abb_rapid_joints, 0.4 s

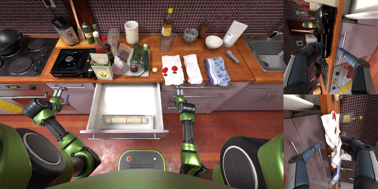R joints 8 -12 102 6 -53 -10, 582 -262 904, 97 0 -22, 22 0 97, 53, tips 0 -35 146, 12 35 147, -12 34 146. L joints 48 0 112 19 -93 -44, 504 495 993, 91 0 -41, -41 0 -91, 36, tips 0 27 145, 12 -26 146, -12 -27 147. Torso joints 693. Base. Head 0 60. Camera 99 1 1682, 50 0 -87, 0 -100 0
T_ROB_R: MoveAbsJ [7.8,-11.9,102.0,5.9,-53.4,-9.6], vmax, fine, tool0;
T_ROB_R: g_MoveTo 52.6;
T_ROB_R: Set_thumb [0.0,-35.3,145.6];
T_ROB_R: Set_index [11.5,34.6,146.5];
T_ROB_R: Set_middle [-11.5,34.2,146.5];
T_ROB_L: MoveAbsJ [47.8,-0.1,111.6,18.8,-93.3,-43.8], vmax, fine, tool0;
T_ROB_L: g_MoveTo 36.4;
T_ROB_L: Set_thumb [0.0,26.8,145.0];
T_ROB_L: Set_index [11.5,-26.3,146.5];
T_ROB_L: Set_middle [-11.5,-26.9,146.9];
Set_torso [693.1];
Set_base [0.0,0.0,0.0];
Set_head [0.0,60.1];

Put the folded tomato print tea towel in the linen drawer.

T_ROB_R: MoveAbsJ [7.2,-10.7,99.6,5.6,-51.5,-9.0], vmax, fine, tool0;
T_ROB_R: g_MoveTo 65.7;
T_ROB_R: Set_thumb [0.0,-42.8,145.6];
T_ROB_R: Set_index [11.5,41.1,146.5];
T_ROB_R: Set_middle [-11.5,41.7,146.5];
T_ROB_L: MoveAbsJ [47.8,-0.2,111.6,18.8,-93.3,-43.7], vmax, fine, tool0;
T_ROB_L: g_MoveTo 36.0;
T_ROB_L: Set_thumb [0.0,27.4,145.1];
T_ROB_L: Set_index [11.5,-25.9,146.5];
Set_base [0.1,0.1,0.0];
